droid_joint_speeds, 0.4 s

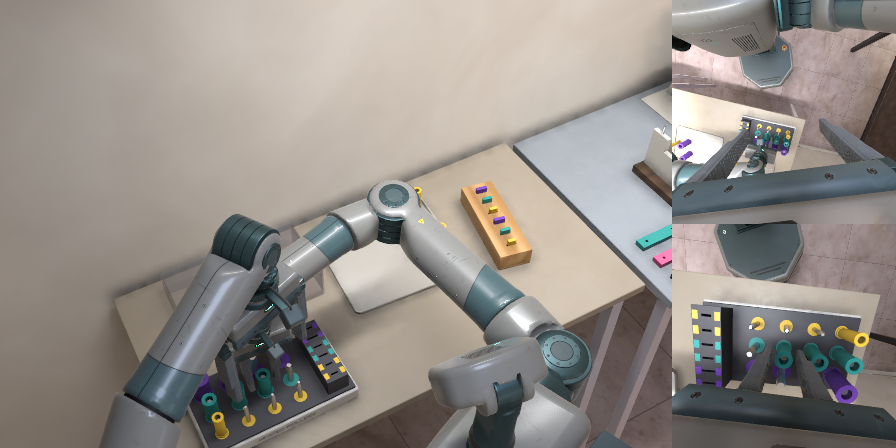R joints 96 16 -91 100 -85 89 -72, 561 5 87, 0 0 -100, 41 91 0, 43. L joints 145 32 -88 102 144 -108 80, 369 134 488, 0 0 -100, 0 100 0, 128. Torso joints 614. Base. Camera -198 573 1550, 46 -49 -74, -76 -65 -4

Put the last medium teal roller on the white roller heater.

[0.14, 0.05, 0.11, -0.03, 0.16, 0.13, -0.05, 0.66, 0.00, 0.00, 0.00, 0.00, 0.00, 0.00, 0.00, 0.00, 0.000, 0.000, 0.000, 0.000]
